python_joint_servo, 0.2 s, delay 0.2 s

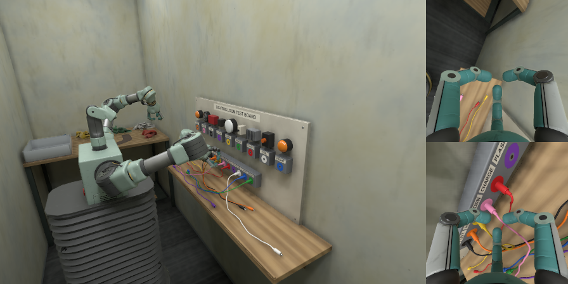R joints 115 29 -106 114 -142 90 64, 586 -107 115, 68 -1 -73, -73 1 -68, 24, tips 0 -20 133, 17 10 132, -18 11 133. L joints 158 57 -129 104 -141 135 40, 435 484 282, 29 51 -81, 40 71 58, 22, tips 0 19 133, 16 -10 133, -17 -9 133. Torso joints 216. Base. Camera 4 -1182 640, 44 84 -31, 88 -48 -4
right.servo_j([2.006, 0.514, -1.845, 1.991, -2.475, 1.570, 1.121])
right.gripper.move(0.024)
right.move_thumb(0.000, -0.020, 0.133)
right.move_index(0.017, 0.010, 0.132)
right.move_middle(-0.018, 0.011, 0.133)
left.servo_j([2.754, 1.001, -2.255, 1.817, -2.461, 2.350, 0.694])
left.gripper.move(0.022)
left.move_thumb(0.000, 0.019, 0.133)
left.move_index(0.016, -0.010, 0.133)
left.move_middle(-0.017, -0.009, 0.133)
torso.move(0.216)
base.move(0.000, 0.000, 0.000)

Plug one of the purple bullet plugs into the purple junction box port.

right.servo_j([2.100, 0.526, -1.858, 2.086, -2.455, 1.765, 1.243])
right.gripper.move(0.022)
right.move_index(0.017, 0.010, 0.133)
right.move_middle(-0.016, 0.010, 0.132)
left.servo_j([2.753, 1.000, -2.255, 1.816, -2.461, 2.349, 0.695])
left.move_middle(-0.017, -0.010, 0.133)
